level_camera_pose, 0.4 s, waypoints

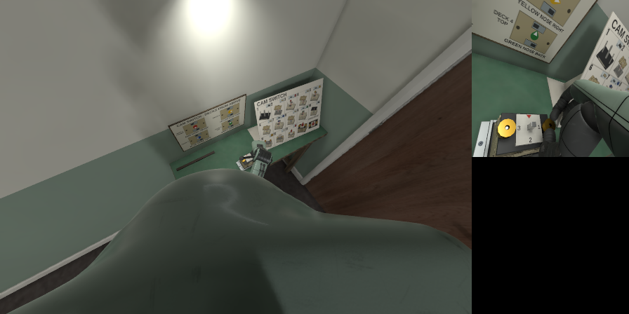R 115 892 469, 0 100 3, 9 -3 100, 8, tips 22 37 128, 24 74 130, 8 54 84, -14 50 74. Camera 965, 0 89 45, 100 0 0
R529723367500600503509497600008t500500500i500500500m500500500r500500500

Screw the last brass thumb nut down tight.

R529723367500600503509497600011t489499500i511501500m500500499
